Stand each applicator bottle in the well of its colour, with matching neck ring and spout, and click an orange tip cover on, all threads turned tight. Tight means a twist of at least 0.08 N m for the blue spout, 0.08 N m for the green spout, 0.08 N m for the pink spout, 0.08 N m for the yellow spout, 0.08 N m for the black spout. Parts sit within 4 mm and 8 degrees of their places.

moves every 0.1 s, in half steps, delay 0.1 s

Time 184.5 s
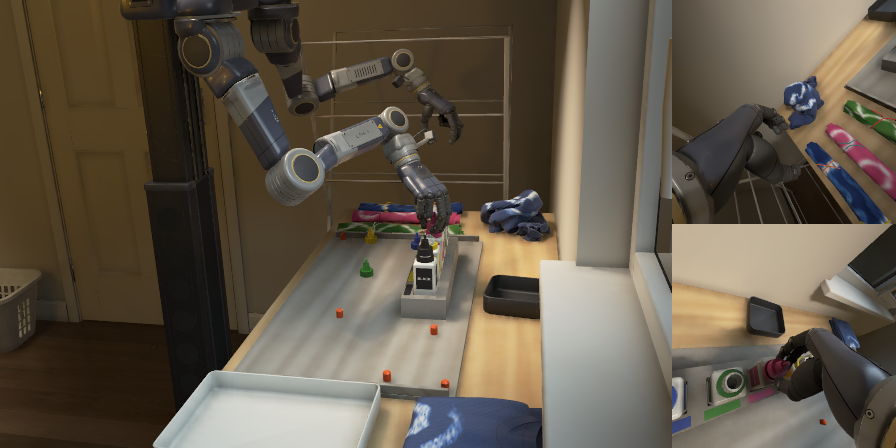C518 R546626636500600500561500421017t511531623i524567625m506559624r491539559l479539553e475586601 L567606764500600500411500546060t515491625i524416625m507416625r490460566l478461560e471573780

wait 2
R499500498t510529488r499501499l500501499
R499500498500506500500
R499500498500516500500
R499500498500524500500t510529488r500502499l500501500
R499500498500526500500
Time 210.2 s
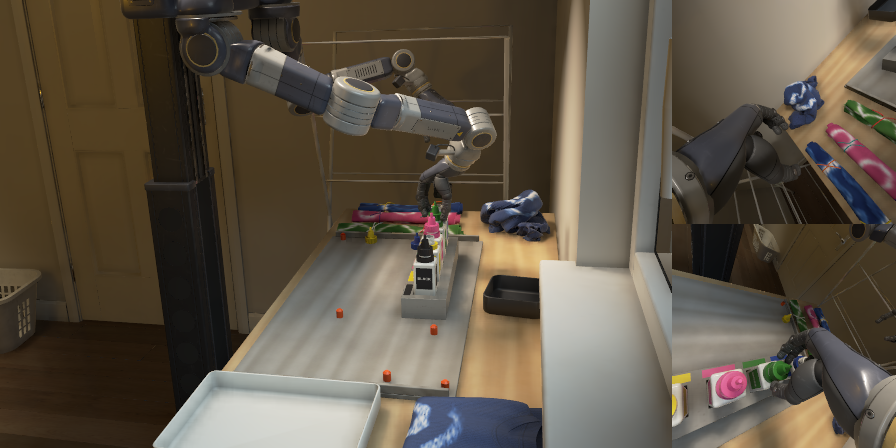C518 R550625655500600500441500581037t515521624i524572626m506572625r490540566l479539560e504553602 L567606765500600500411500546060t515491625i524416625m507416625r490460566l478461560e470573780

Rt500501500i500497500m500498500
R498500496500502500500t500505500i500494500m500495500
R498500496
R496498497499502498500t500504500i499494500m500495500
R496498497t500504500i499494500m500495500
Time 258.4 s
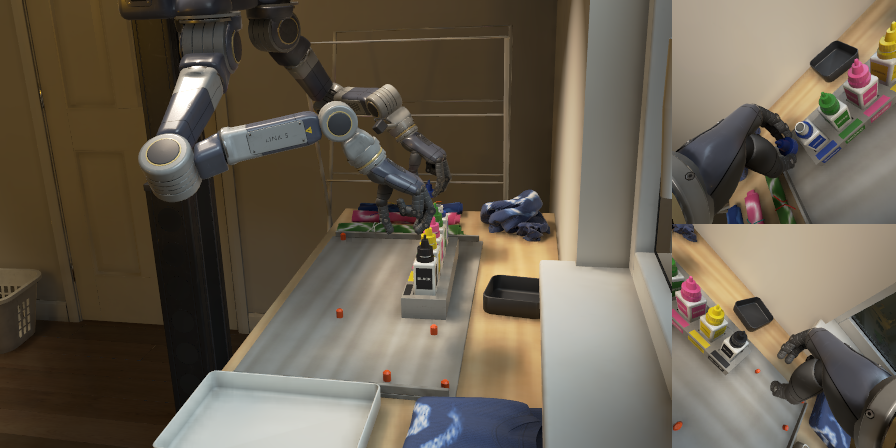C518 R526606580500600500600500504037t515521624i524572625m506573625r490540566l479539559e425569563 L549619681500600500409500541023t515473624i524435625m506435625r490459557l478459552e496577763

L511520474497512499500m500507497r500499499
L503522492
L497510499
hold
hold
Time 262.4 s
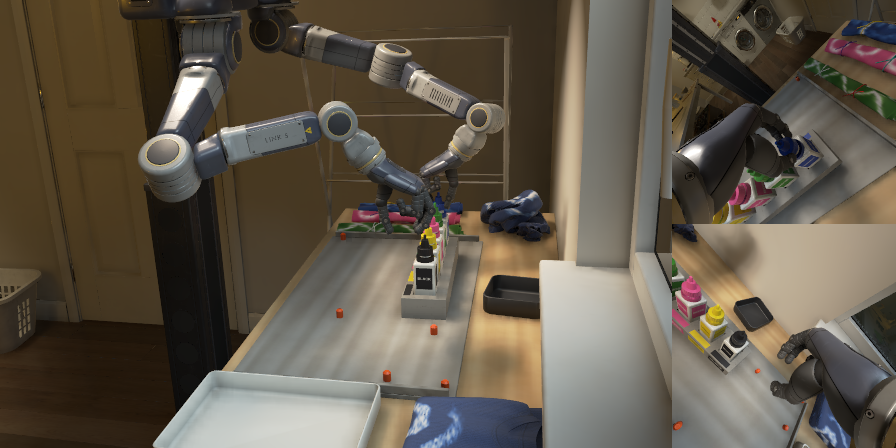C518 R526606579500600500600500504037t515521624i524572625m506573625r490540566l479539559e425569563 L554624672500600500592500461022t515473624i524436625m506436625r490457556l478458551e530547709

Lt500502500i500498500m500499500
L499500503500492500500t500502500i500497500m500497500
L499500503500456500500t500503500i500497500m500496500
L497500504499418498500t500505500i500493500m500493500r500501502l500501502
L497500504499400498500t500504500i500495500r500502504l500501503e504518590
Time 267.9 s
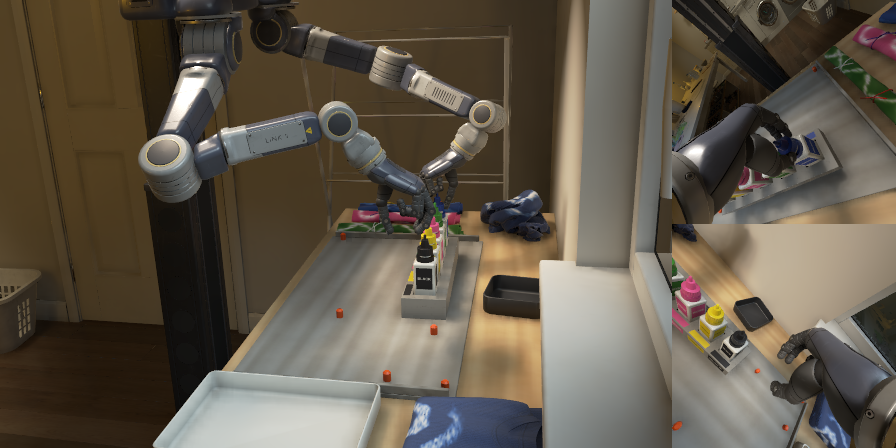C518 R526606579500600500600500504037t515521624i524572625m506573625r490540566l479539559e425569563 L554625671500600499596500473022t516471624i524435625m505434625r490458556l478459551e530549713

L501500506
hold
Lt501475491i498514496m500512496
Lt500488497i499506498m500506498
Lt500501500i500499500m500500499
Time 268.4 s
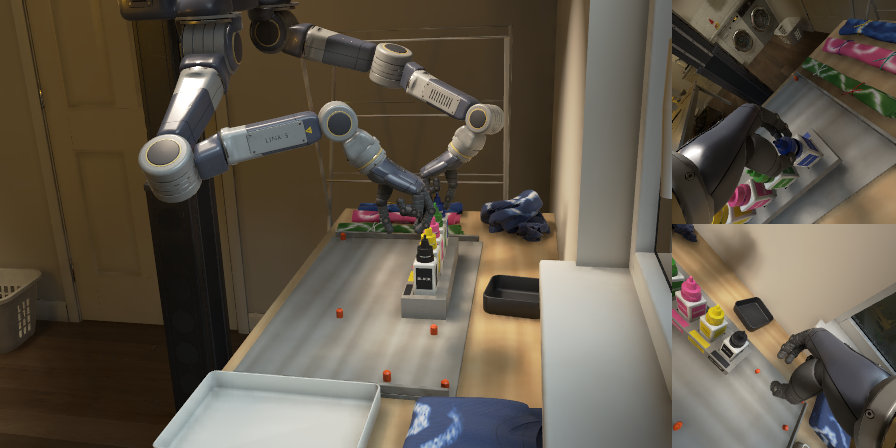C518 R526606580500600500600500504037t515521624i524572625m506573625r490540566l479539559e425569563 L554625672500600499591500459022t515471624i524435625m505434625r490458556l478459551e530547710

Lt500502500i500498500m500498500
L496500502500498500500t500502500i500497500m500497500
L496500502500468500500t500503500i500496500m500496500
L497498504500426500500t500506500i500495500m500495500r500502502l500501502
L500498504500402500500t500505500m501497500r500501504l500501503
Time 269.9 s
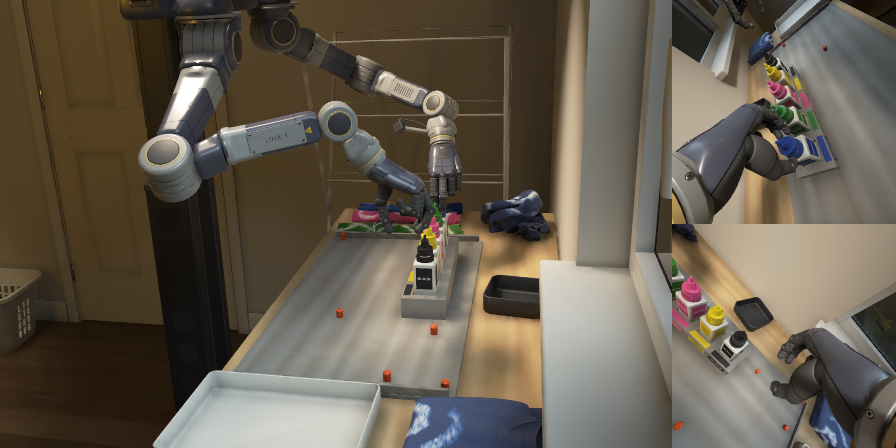C518 R526606580500600500600500504037t515521624i524572625m506573625r490540566l479539559e425569563 L554625672500600501499499600037t515480624i524427625m506427625r490460566l478461559e516559761

L497500499500424500500
L497498499500424500500
L498498501500420500500
L501498502499414498500
L502500504501406497500
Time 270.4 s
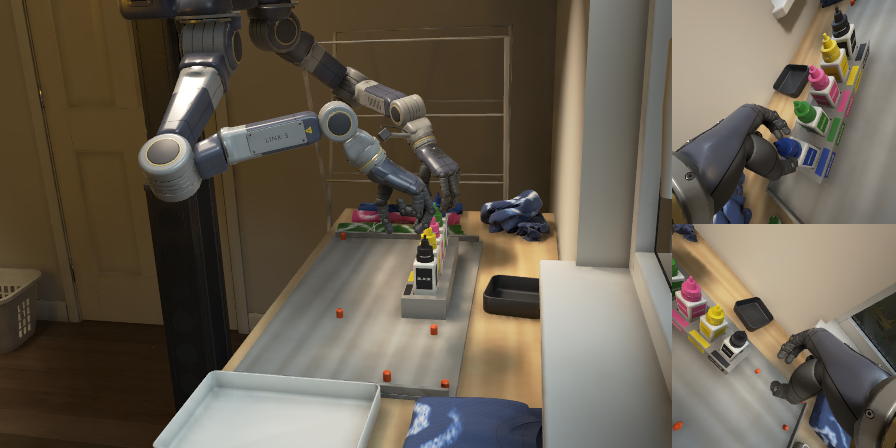C518 R526606580500600500600500504037t515521624i524572625m506573625r490540566l479539559e425569563 L553625672499600500432499574037t515480624i524427625m506427625r490460566l478461559e506569763

L502500504502412499500
L499500503502446499500
hold
hold
hold
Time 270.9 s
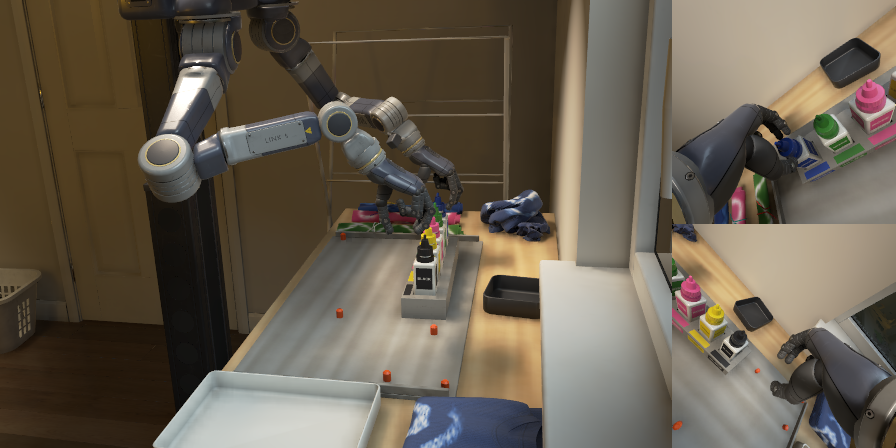C518 R526606579500600500600500504037t515521624i524572625m506573625r490540566l479539559e425569563 L554625672500600500403500524037t515480624i524427625m506427625r490460566l478461559e498583751

hold
Lt500498500i500502500m500501500
L497500499498502501500t500495500i500505500m500504500
Lt500495500
Lt500496500i500505500m500504500
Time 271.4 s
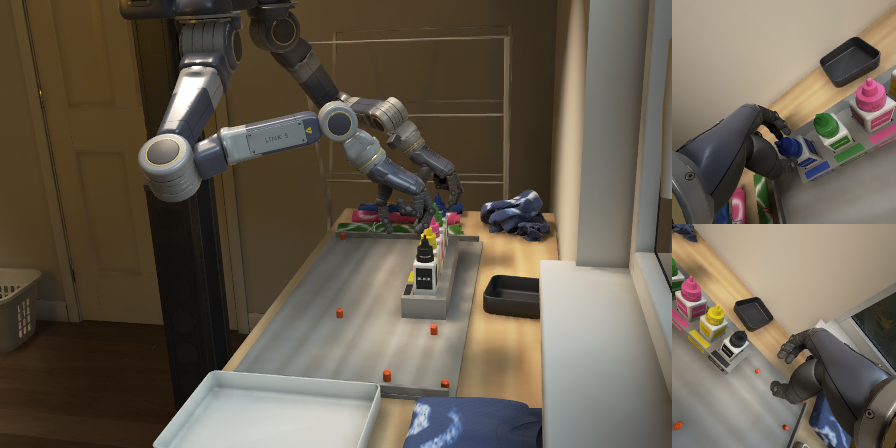C518 R526606580500600500600500504037t515521624i524572625m506573625r490540566l479539559e425569563 L554625672500600500403500525033t515478624i524430625m506429625r490460566l478461559e498583751

Lt500496500i500505500m500504500
Lt500496500i500505500m500504500
Lt500499500i500501500m500499500
L497498504500504500500t501488497i499505498m500504498r500500499l501500499
L497498504500514500500t502477493i498510497m500509497r500500497l501500497
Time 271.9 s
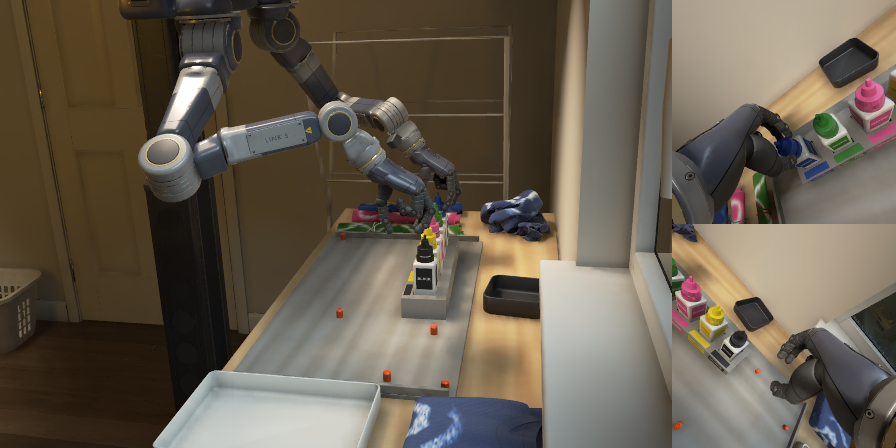C518 R526606580500600500600500504037t515521624i524572625m506573625r490540566l479539559e425569563 L554625672500600500403500525025t515475625i524435626m506433625r490460566l478461559e498583752

L499498503500530500500t503470489i498514495m499514495e512480528
L498500501500560500500t502472490r500500497l500500497
L498500501500588500500i497515495m499515494r500500497e539430559
L499500503500590500500r500500497l501499498
L500500504498580501500t502472489r500500497l501499498
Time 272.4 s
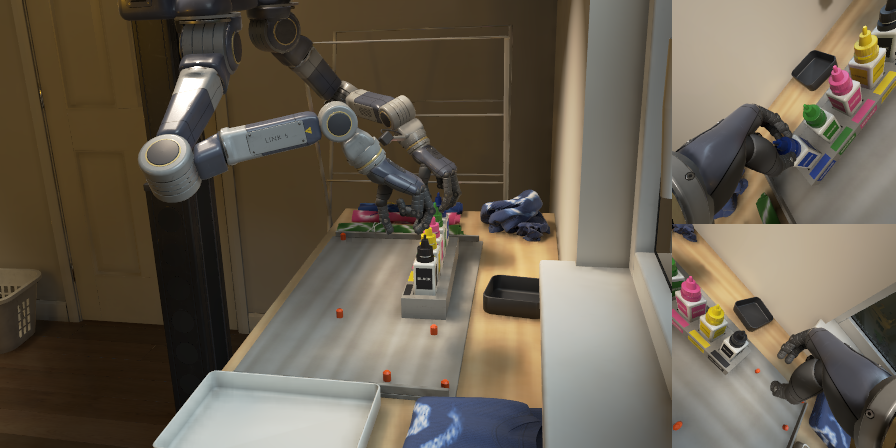C518 R526606580500600500600500504037t515521624i524572625m506573625r490540566l479539559e425569563 L553625671499600501423499564021t516471624i524436625m505433625r490460562l479461555e503574761

L499500503498574501500
L501500502500574500500r500499497l500500498
L500500500500574500500
L500500500498580501500
L500498500498586501500m501514495r499499499l500499499
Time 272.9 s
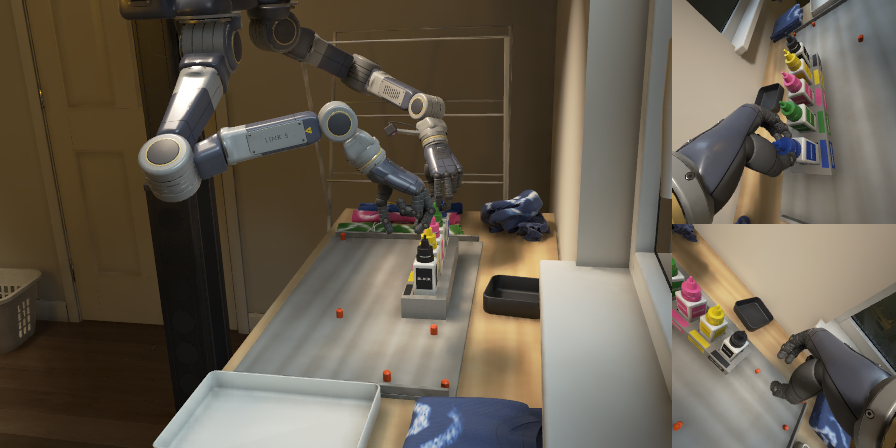C518 R526606580500600500600500504037t515521624i524572625m506573625r490540566l479539559e425569563 L554625672500600501485499599021t516471624i523436625m505434625r490459558l479460552e514559763

L497500499500594500500
L497500499500604500500e553482410
L497500499500610500500t500472489r500498499l500499499
L499500498500610500500
L497500499500610500500e536466372
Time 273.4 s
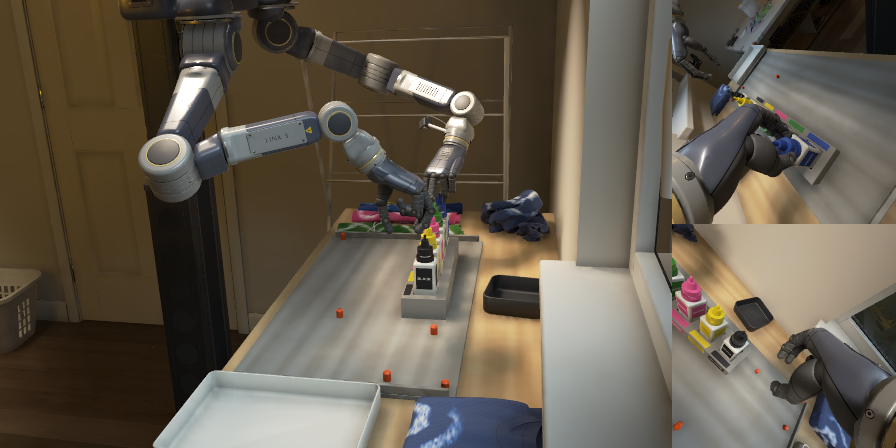C518 R526606580500600500600500504037t515521624i524572625m506573625r490540566l479539559e425569563 L554625672500600501570499572021t516471624i523436625m506433625r490458556l478458551e526556743

L496500500502612499500
L496500500502612499500
L496500502502610499500
L497500504502586499500e494482431
L497500504502542499500
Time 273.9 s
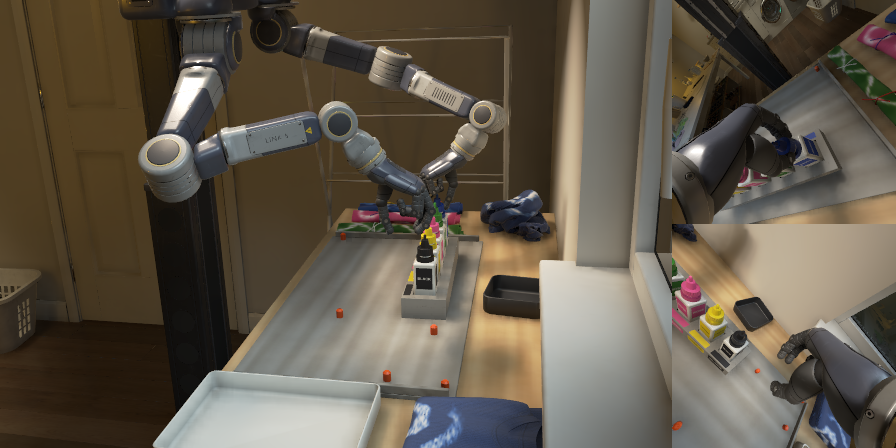C518 R526606579500600500600500504037t515521624i524572625m506573625r490540566l479539559e425569563 L554625671500600500597500476021t514471624i523436625m506433625r490457556l478458551e530549713

hold
hold
hold
Lt502473490i499514496m499516493
hold
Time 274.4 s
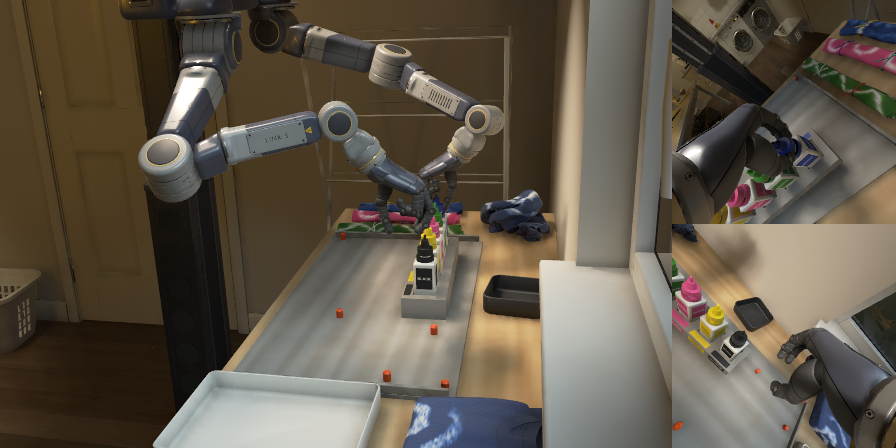C518 R526606580500600500600500504037t515521624i524572625m506573625r490540566l479539559e425569563 L554625671500600500591500459021t514471624i523436625m506433625r490457556l478458551e530548709

hold
L497502504
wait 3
L496500502t501486496i498506498m500508497
Lt501500500i500501500m500501500
Lt500501500i500499500m500499500
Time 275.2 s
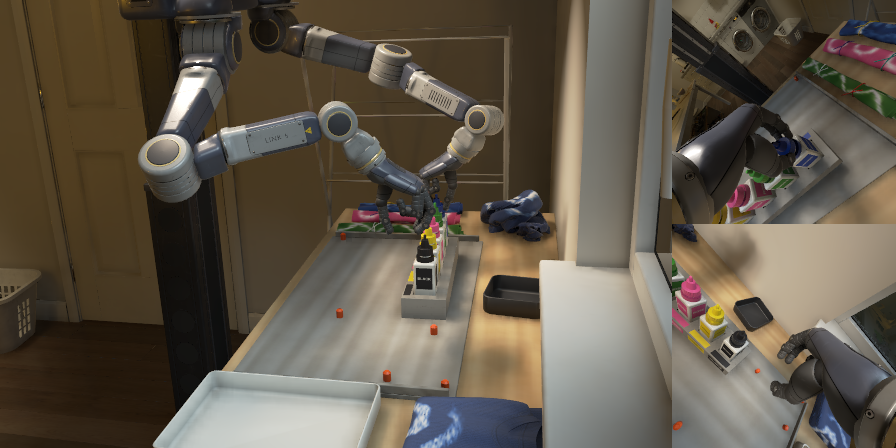C518 R526606579500600500600500504037t515521624i524572625m506573625r490540566l479539559e425569563 L553625671500600501591500459022t514472624i524437625m505433625r490457556l478458551e530548709

L496500502500492500500t500501500i500497500m500497500
L499500503499456498500t500502500i500496500m500496500
L499500503499416498500t500506500i500491500m500493500r500501502l500501501
L498500505498398501500i499491500r500500504l501503503e503518586
L498500505498396501500t501503500i499495500m501498500r500501505l500501504
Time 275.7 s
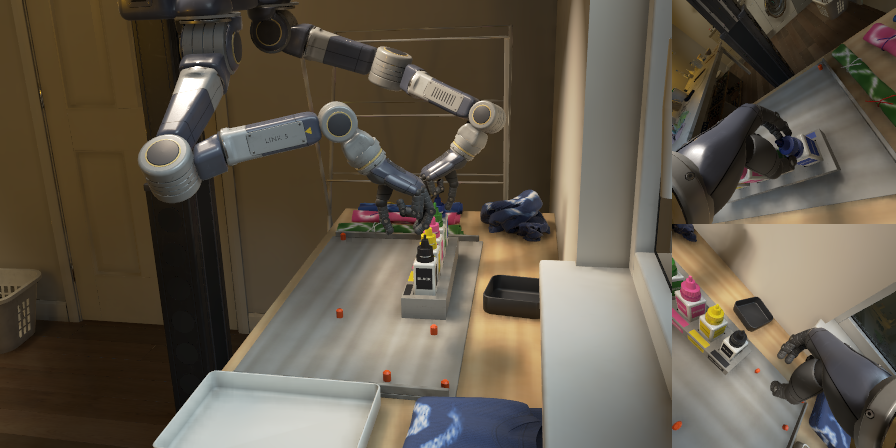C518 R526606579500600500600500504037t515521624i524572625m506573625r490540566l479539559e425569563 L554626671501600501600499501034t514478624i525429625m505427625r490458557l478459551e530550716

L500498504500396500500i499499500m501501500r500501503l500501503
L499498503500396500500i500501500m501502500r500503504l501501505e471528611
L497498504500396500500i500501500
L497498504500396500500r500501503l501500504e453524601
L496498502497400499500r500500502
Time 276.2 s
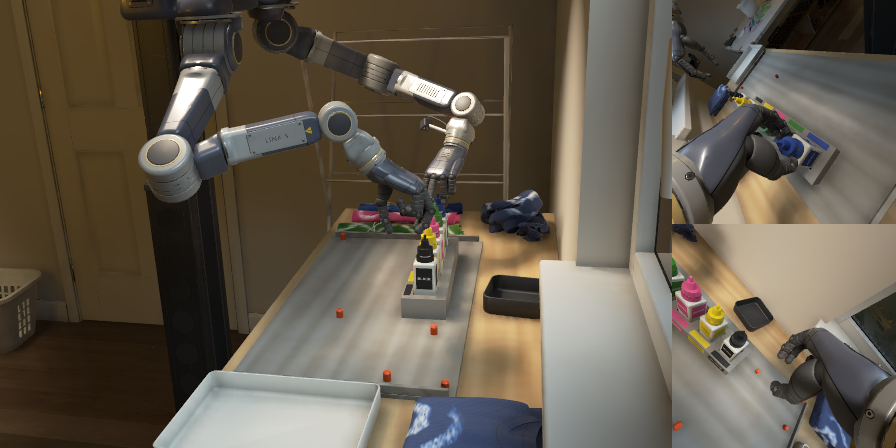C518 R526606580500600500600500504037t515521624i524572625m506573625r490540566l479539559e425569563 L554626672500600501554499584037t515479624i524427625m506427625r490460564l479461558e525557745

L496500502499404498500l500500501e456510572
L496500502500410500500r500500501
L496500502498418501500e460524536
L497500499498422501500e447556516
L498498501500422500500
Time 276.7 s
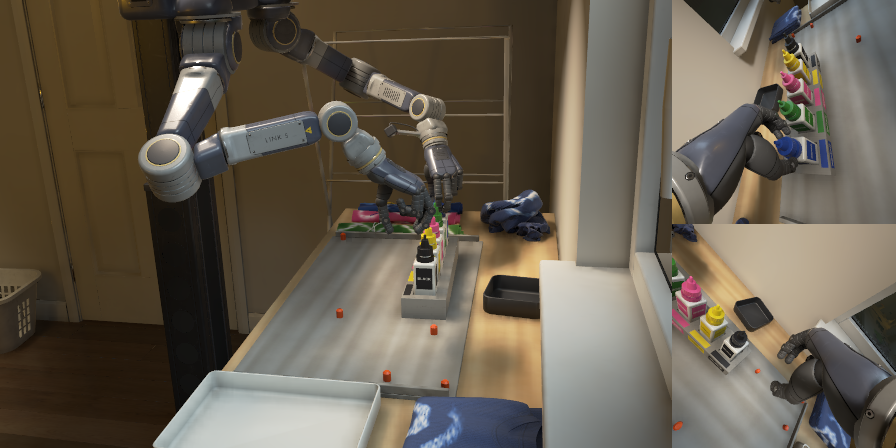C518 R526606580500600500600500504037t515521624i524572625m506573625r490540566l479539559e425569563 L554626672500600501479499598037t515479624i524427625m506427625r490460566l479461560e512561764

L499498503500418500500e452562484
L498500501500412500500
L501500502502404499500
L501500502502398499500
L497500504502418499500e482542435
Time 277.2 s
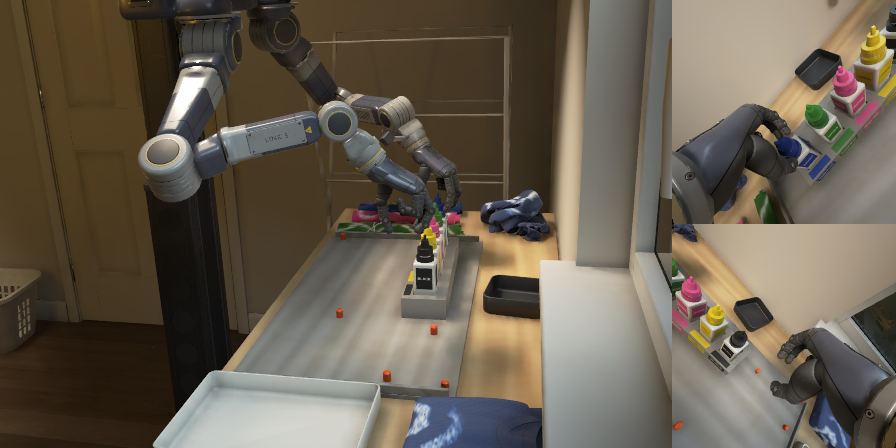C518 R526606580500600500600500504037t515521624i524572625m506573625r490540566l479539559e425569563 L554625672499600499410499544037t515479624i524427625m506427625r490460566l479461560e498580757

L497500504502460499500
hold
hold
hold
Lt500495500i500505500m500505500
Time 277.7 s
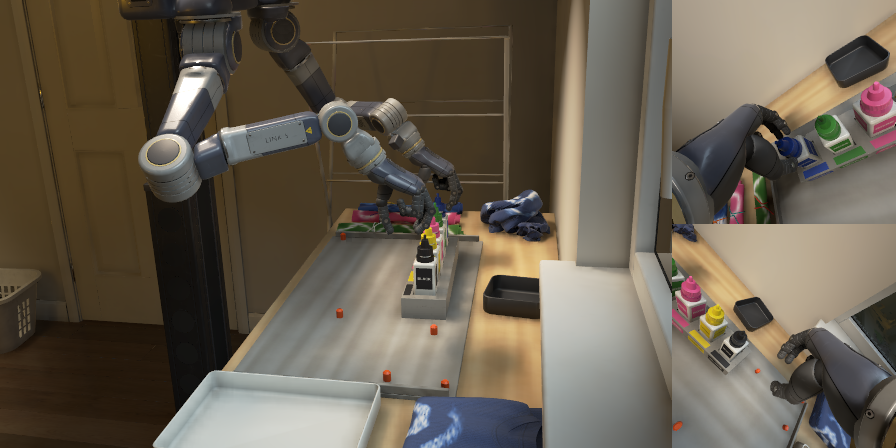C518 R526606580500600500600500504037t515521624i524572625m506573625r490540566l479539559e425569563 L554625672500600499402500518037t515479624i524427625m506427625r490460566l479461560e495586749

L498500501502502499500
Lt500495500i500505500m500505500
Lt500496500i500505500m500505500
Lt500496500i500505500m500505500
Lt500501500i500505500m500499500
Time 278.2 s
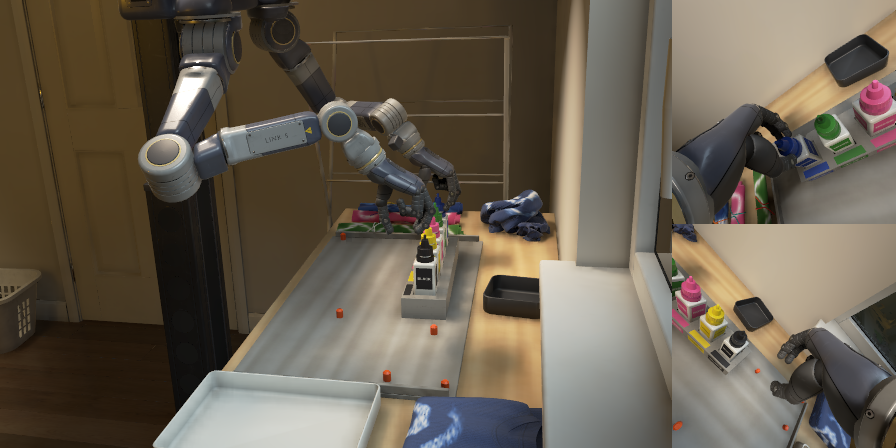C518 R526606580500600500600500504037t515521624i524572625m506573625r490540566l479539559e425569563 L554625672500600500402500519025t515475625i524434626m506434626r490460566l479461560e496586749

L497500504500502500500t501488497i499505499m500505498r500499499l500500499
L496500502500504500500t502475492i498509497m499511496r500500497l500500497
L498500501500514500500t502474491i498510496m499511495l501500497
L499500503500530500500t502477493m500510496r500500497
L499500503500562500500t502479493r500500497l501499497e517464552
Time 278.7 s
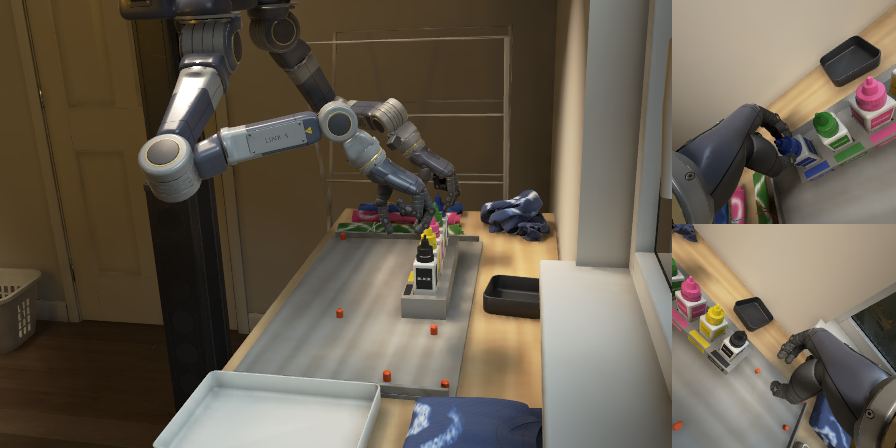C518 R526606579500600500600500504037t515521624i524572625m506573625r490540566l479539559e425569563 L554626672500600501404500527022t516472624i524435625m506435625r490460563l479461557e496585750

L498500501500590500500
L499500503500594500500t502475491i498512496m499512495r500500497l500500498
L499500503498590501500t502471489i498514495m499514494r500499497l500500498
L499500503499584503500t502470488i498516495l500500498
L499500503500578500500r500499498l500499498
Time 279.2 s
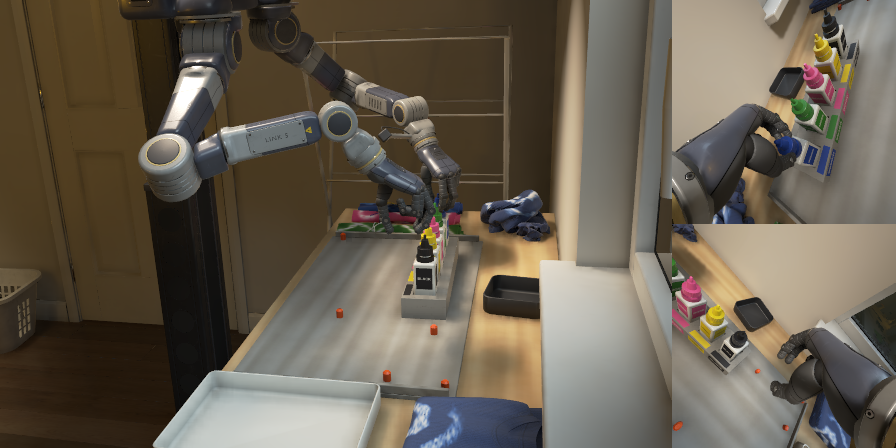C518 R526606580500600500600500504037t515521624i524572625m506573625r490540566l479539559e425569563 L554626672500600501445499584022t516472624i524435625m505435625r490460559l479460554e505569764

L500500500500578500500m500514494
L500498500498582501500r499499499l500499499
L500498500498588501500
L497500499500596500500
L497500499500604500500r500498499l500499499e556476411
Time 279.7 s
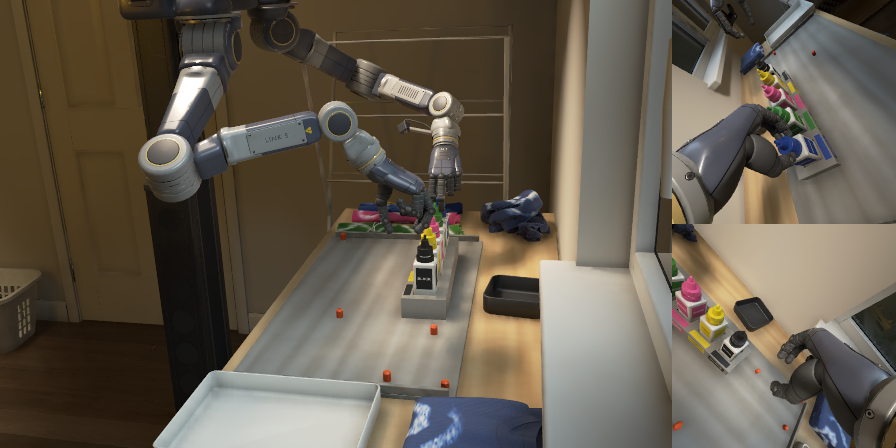C518 R526606580500600500600500504037t515521624i524572625m506573625r490540566l479539559e425569563 L554626672500600500528500596021t516471624i525435625m506435625r490458557l478459552e516561757

L497498499500606500500
L496498497500606500500
L496500497500604500500e534462382
L496500502499602498500
L496498502499592498500
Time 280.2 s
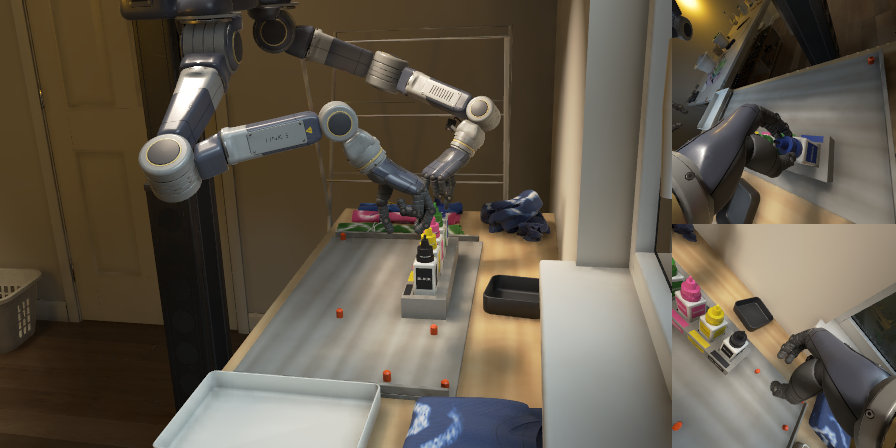C518 R526606579500600500600500504037t515521624i524572625m506573625r490540566l479539559e425569563 L554626671500600499596500530021t516471624i525435625m506435625r490457556l478458551e529554730

L496498502502576499500
L497500504502550499500
L497500504502528499500
L497498504499520498500
L497498504499518498500t497471489i497517494
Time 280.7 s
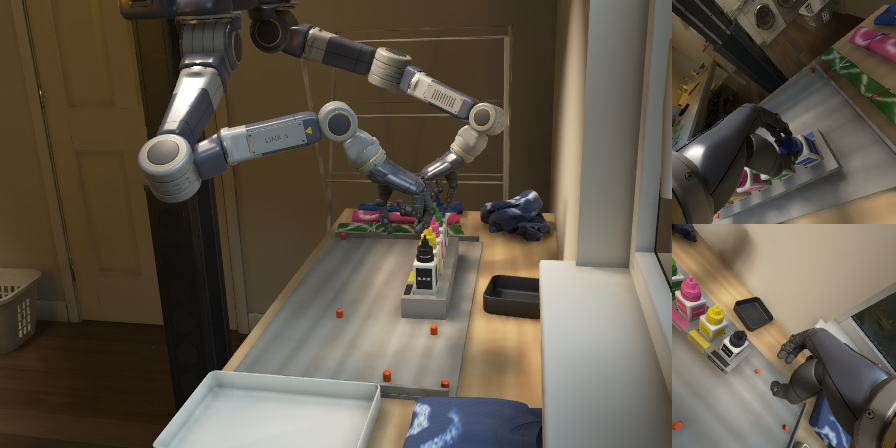C518 R526606579500600500600500504037t515521624i524572625m506573625r490540566l479539559e424569563 L554626671500600500598500479021t519471624i525435626m505436625r490457556l478458551e530550713

L499500503500518500500
L499500503502520499500
L496500502502526499500
L496500502500528500500e499490480
Lt494470488m501512495
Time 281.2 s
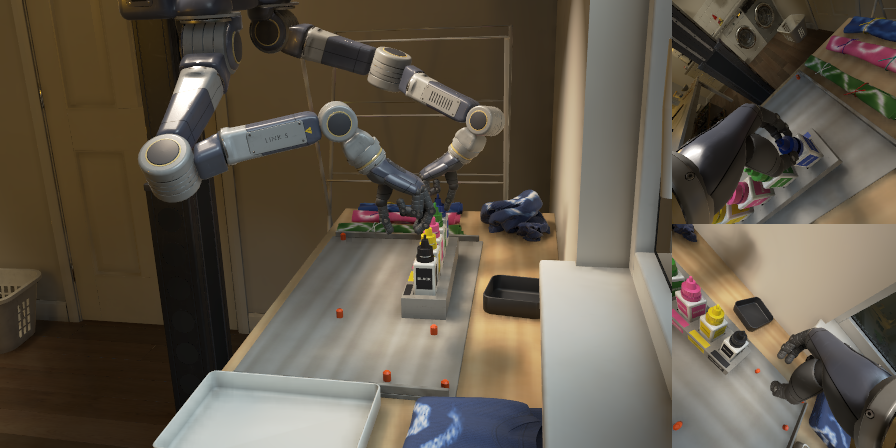C518 R526606579500600500600500504037t515521624i524572625m506573625r490540566l479539559e425569563 L554626671500600500591500459021t520472624i524435625m505436624r490457556l478458551e529549709

L496498502500506500500
hold
Lt491470488
R499504503500498500500t500504500i499496500m500496500 Lt496480494i498511496m500507497
R504520500500492500500 L497498504499500498500t498495499i500503499m500502499
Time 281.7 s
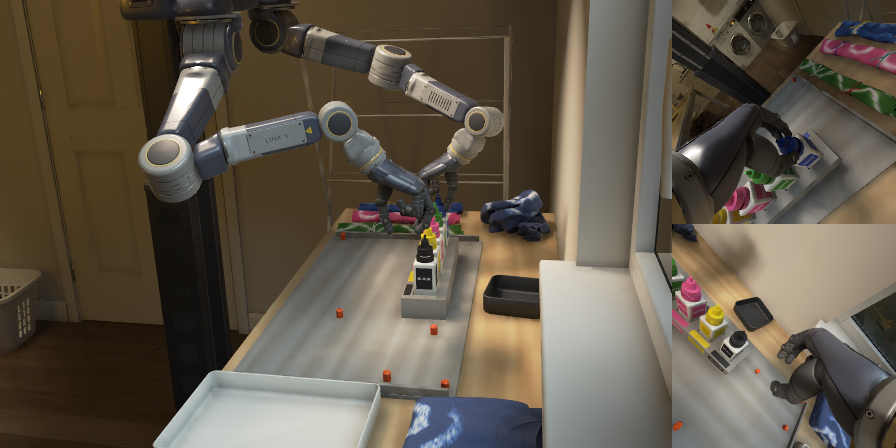C518 R526606580500600500600500504037t515521624i524572625m506573625r490540566l479539559e425569563 L554626671500600500590500456021t521472624i524434626m506436625r490457556l478458551e529548708

R512542496500484500500t500502500i500500501m500499500 L497498504499498498500t500501500i500499500m500499500
R521568494500474500500t501508499i500498500m500496499r500500499l500501499 L499498503500496500500t499502500i500498500m500498500
R528590493500466500500t500501500i501500500m500499500r499500500l501500500e535502498 L499494503500486500500t499503500i500497500m500496500
R531602491500462500500i500499500r499500500 L497484504498462501500t498505500i500495500m500495500r500501501l500500501
R531606491499460498500r500500501l500500501 L497474504498434501500t496505500i500495500m500494500r500502504l500502504
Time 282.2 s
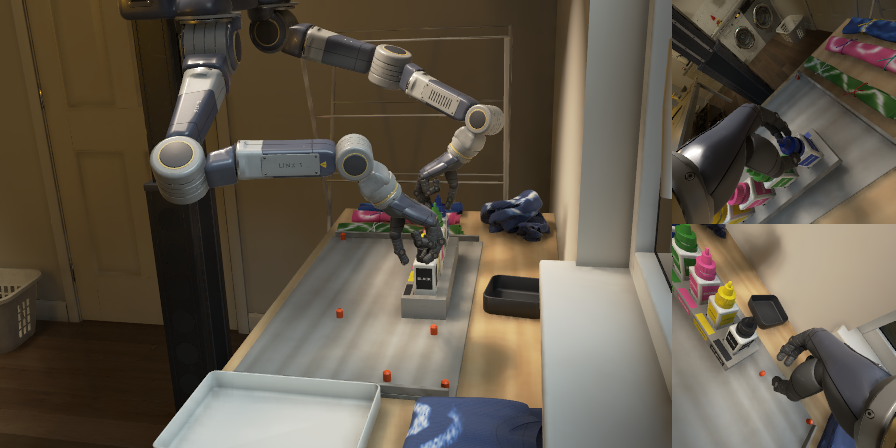C518 R531621578499600500597501523025t515528624i524569625m506568625r490540566l479539559e429570563 L554625671500600500592500461027t522475624i524432625m506433625r490457556l478458551e530548710

R530602493499462498500i500499500 L497462504500412500500t495503500r500501503l500501503
R526590494499468498500 L498456510500412500500t496501500i500499500r500501506l501501504e503502597
R515570494499478498500 L500462522500442500500t497500500l500500503e500496579
R505546497499488498500 L500468540500466500500r500500504l501501505e496494567
R501520497 L504470565498466501500r500500502l501501503e486496586
